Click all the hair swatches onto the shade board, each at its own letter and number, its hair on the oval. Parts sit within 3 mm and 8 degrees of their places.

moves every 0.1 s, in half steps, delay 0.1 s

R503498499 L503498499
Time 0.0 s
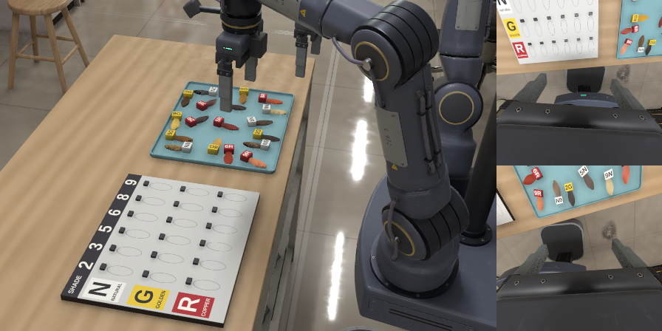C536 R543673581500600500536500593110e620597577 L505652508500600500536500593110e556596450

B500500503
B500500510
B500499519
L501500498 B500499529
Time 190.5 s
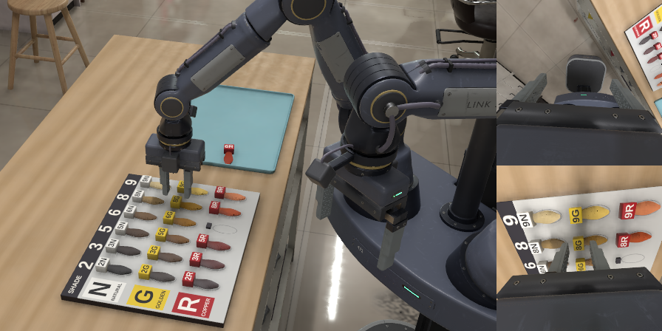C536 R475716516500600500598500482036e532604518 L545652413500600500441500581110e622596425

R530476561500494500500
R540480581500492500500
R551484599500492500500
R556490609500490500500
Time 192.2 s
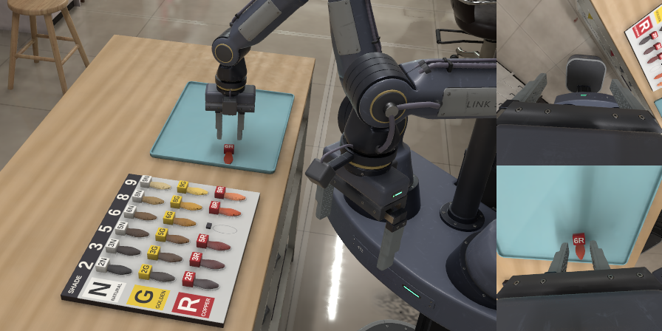C536 R500716568500600500600500498036e547598547 L544652413500600500441500581110e622596425

R502528501
R502534501
R502530501
R503522499500500500500
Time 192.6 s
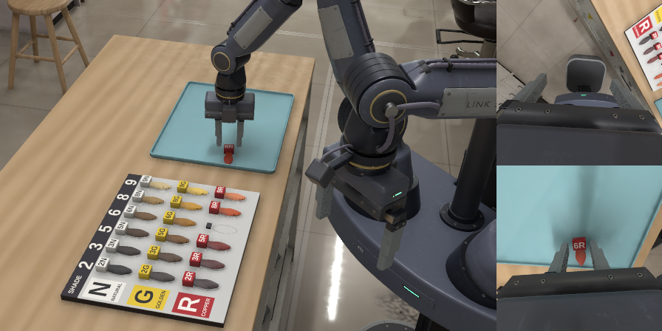C536 R500723568500600500600500498036e539600544 L544652413500600500441500581110e622596425

R503512499
R503506499
hold
hold
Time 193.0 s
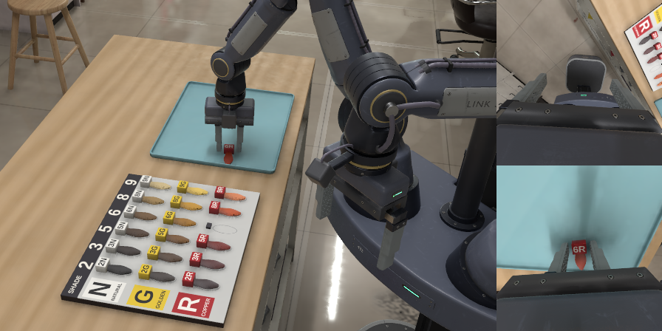C536 R500725568500600500600500498036e537601543 L544652413500600500441500581110e622596425

R502498501500500500464
hold
hold
hold
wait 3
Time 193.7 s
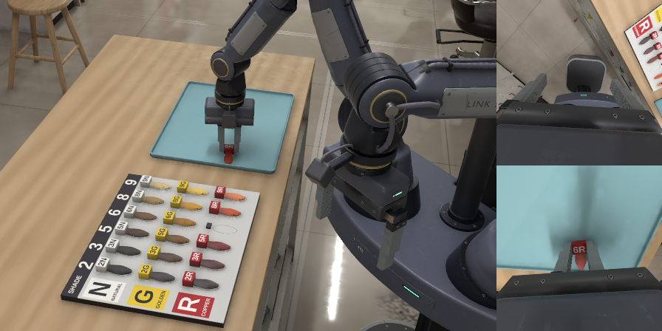C536 R500725568500600500600500498023e536601543 L544652413500600500441500581110e622596425

hold
R502480501
R503464499
R501458490500494500500
R499460477500486500500
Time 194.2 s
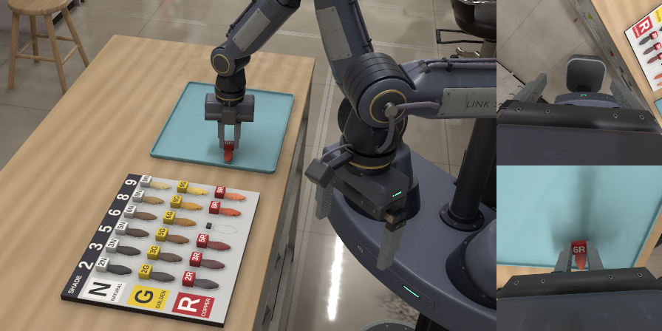C536 R500720567500600500600500498023e543599545 L544652413500600500441500581110e622596425

R496462456500476500500
R494466437500464500500
R491470413500450500500
R491476396500440500500
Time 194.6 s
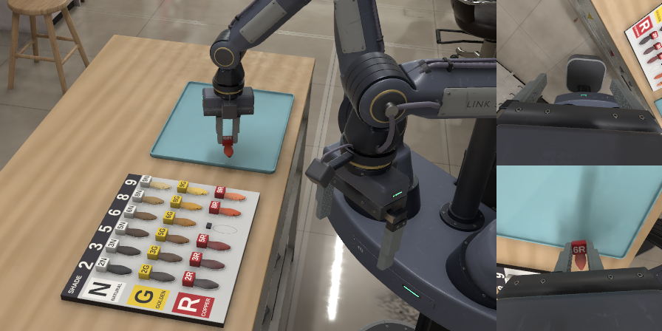C536 R498712557500600500598500520023e552597550 L544652413500600500441500581110e622596425

R488482384500434500500
R489488382500432500500
R487492380498430499500
R489496382498432499500
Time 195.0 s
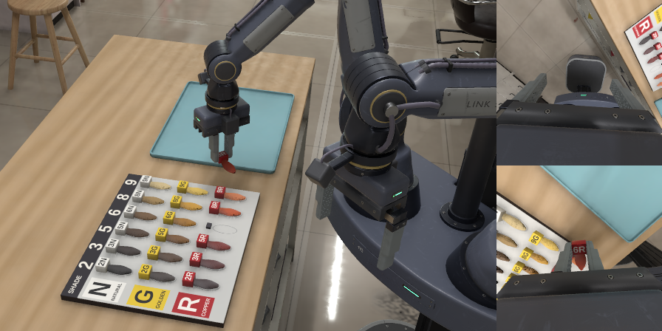C536 R496709532500600501577499564023e549596544 L544652413500600500441500581110e622596425

R489504382498434499500
R489510389497436501500
R490518404497444501500
R492522423499456502500
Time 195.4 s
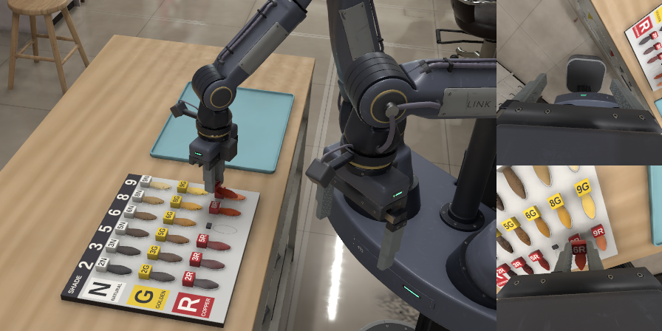C536 R493711508500600500538500592023e542598531 L544652413500600500441500581110e622596425

R496524448500470500500
R497524470500482500500
R500520487498492499500
R501512498
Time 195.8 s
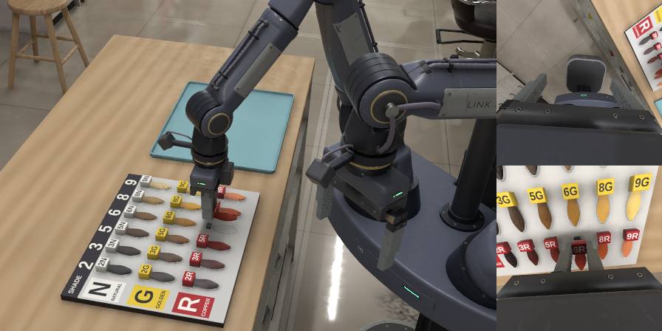C536 R491716498500600501519499598023e537600523 L545652413500600500441500581110e622596425

hold
R501500503
hold
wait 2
R500508500
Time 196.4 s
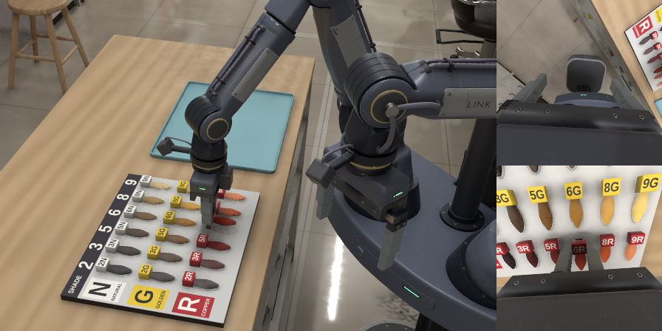C536 R491717498500600500519500598023e537600523 L545652413500600500441500581110e622596425

R500516500
R502518501
R504516501
R502518501
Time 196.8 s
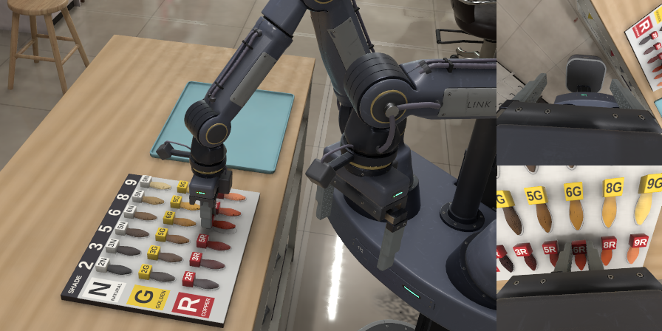C536 R491721498500600500519500598023e535602521 L544652413500600500441500581110e622596425

R502520501
R502522501
R502528501
R502528501500500500500
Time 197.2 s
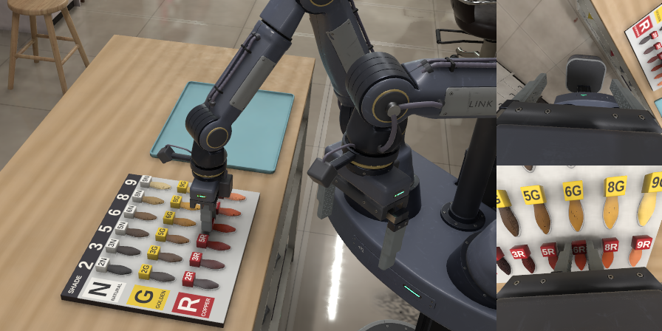C536 R491722498500600500519500598023e534602520 L545652413500600500441500581110e622596425

hold
hold
R502512501
R502498501
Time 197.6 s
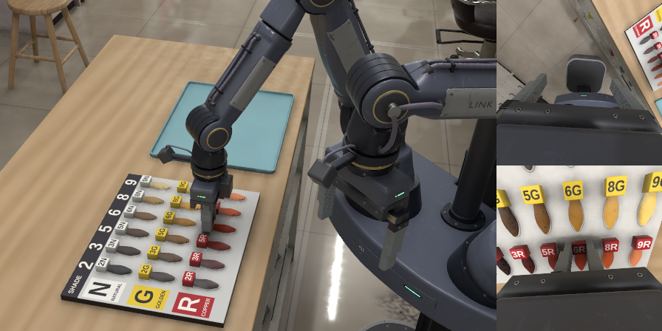C536 R491722498500600500519500598023e534602520 L545652413500600500441500581110e622596425

R502496501
R502494501
hold
hold
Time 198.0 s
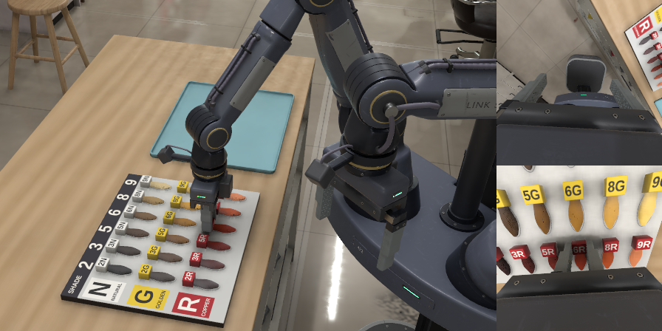C536 R491722498500600500519500598023e534602521 L544652413500600500441500581110e622596425

R502494501500500500513
hold
hold
hold
hold
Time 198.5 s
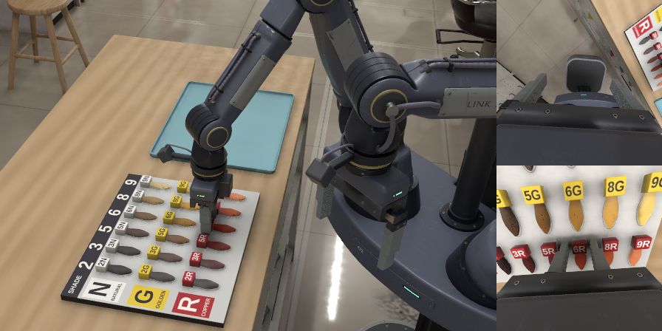C536 R491721498500600500519500598036e535602521 L545652413500600500441500581110e622596425

hold
hold
R502500501
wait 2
R502448501500500500540
R502398501500500500540
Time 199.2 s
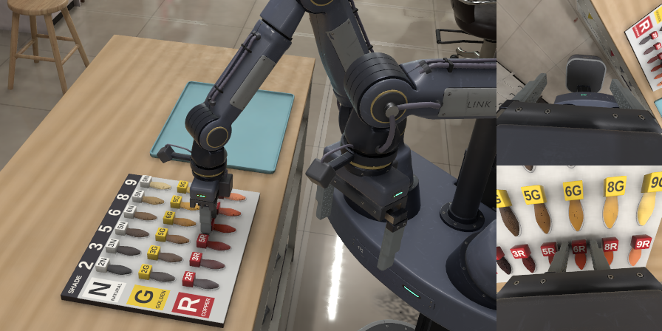C536 R491718498501600500519500598036e537601523 L544652413500600500441500581110e622596425

R504374499499500502540
R511384497500500500540
R517392493500500500540
R525400489500500500540
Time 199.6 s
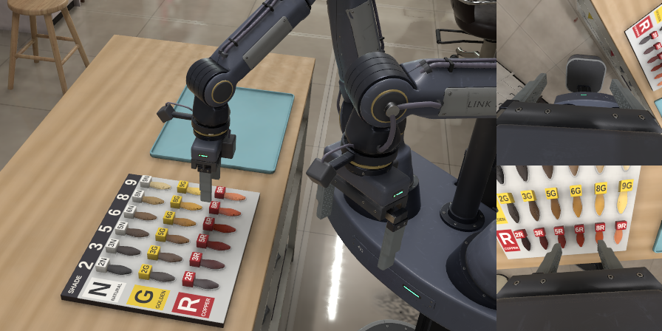C536 R493693497500600500519500598076e548596537 L545652413500600500441500581110e622596425

R534410486500500500534
R539428484
R535448482
R530466487503500499500
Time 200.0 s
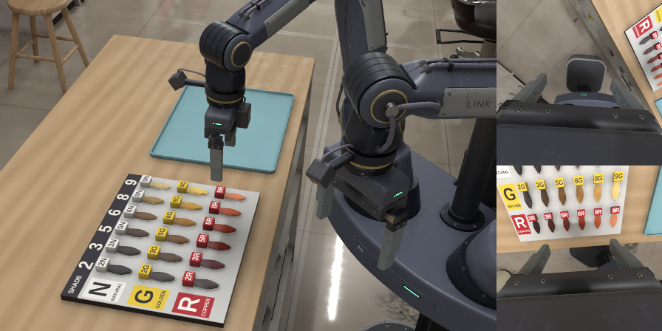C536 R500678494499600499519501598110e554595546 L545652413500600500441500581110e622596425

R522484491
R515494494
hold
hold
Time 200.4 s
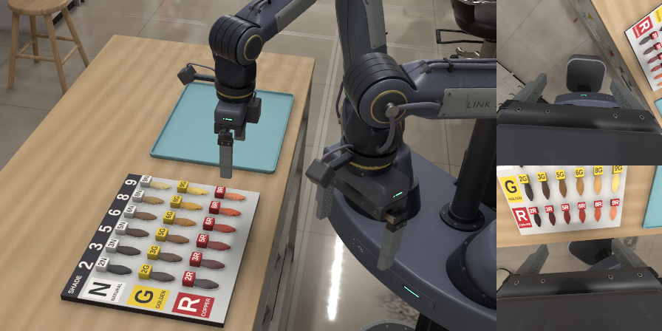C536 R503675492500600501519500598110e554596547 L545652413500600500441500581110e622596425

hold
hold
hold
R502500501
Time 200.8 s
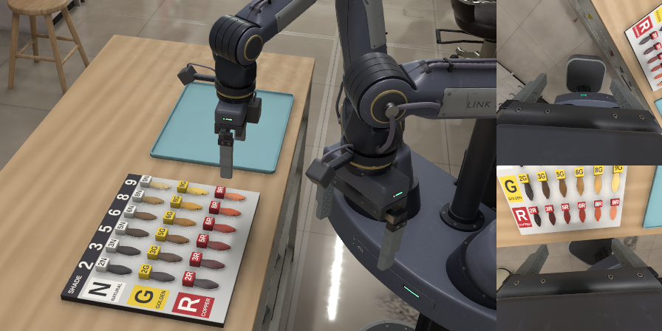C536 R503676492500600500519500598110e554596547 L545652413500600500441500581110e622596425

hold
hold
hold
hold
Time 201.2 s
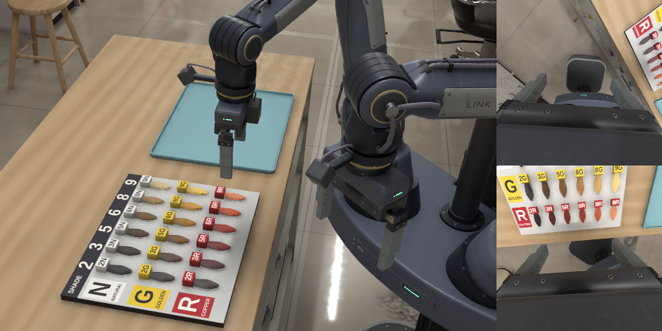C536 R503676492500600500519500598110e554596547 L545652413500600500441500581110e622596425

done
